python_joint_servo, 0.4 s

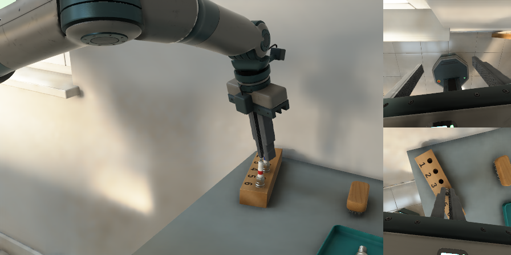R joints 39 115 -57 101 -79 57 -158, 357 -762 931, 23 -13 -97, -50 -87 0, 10. L joints 118 13 -87 92 -62 98 -98, 522 -20 1145, 0 0 -100, 0 -100 0, 128. Torso joints 629. Camera -475 -981 1328, 84 40 -37, 42 -91 -2
right.servo_j([0.677, 2.012, -1.001, 1.769, -1.374, 0.998, -2.761])
right.gripper.move(0.010)
left.servo_j([2.057, 0.228, -1.517, 1.611, -1.086, 1.706, -1.712])
left.gripper.move(0.128)
torso.move(0.629)

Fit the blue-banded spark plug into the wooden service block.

right.servo_j([0.677, 2.040, -0.959, 1.785, -1.357, 1.043, -2.759])
right.gripper.move(0.032)
left.servo_j([2.059, 0.232, -1.515, 1.616, -1.085, 1.706, -1.711])
